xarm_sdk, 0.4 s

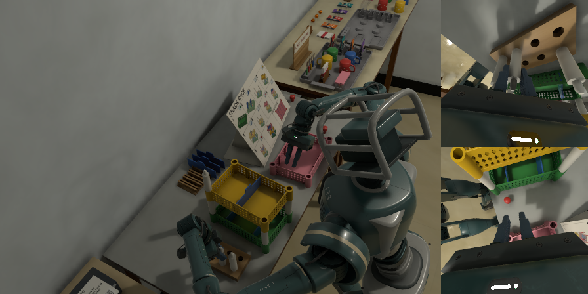R 338 -173 166, 5 49 -87, 99 -10 0, 20. L 403 241 89, -27 -27 -92, 71 -70 0, 24. Base. Camera -75 789 1291, 43 -57 -70, -85 -52 -10
right.set_servo_cartesian([338.4, -173.3, 165.9, -180.0, -29.4, 84.0])
right.set_gripper_position(157)
left.set_servo_cartesian([402.8, 241.2, 89.4, -179.8, 22.4, 45.5])
left.set_gripper_position(182)
base.move(0.0, 0.0, 0.0)

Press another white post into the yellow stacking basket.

left.set_servo_cartesian([402.8, 241.2, 104.3, -179.7, 22.3, 45.5])
left.set_gripper_position(0)
base.move(0.1, 0.0, 0.0)
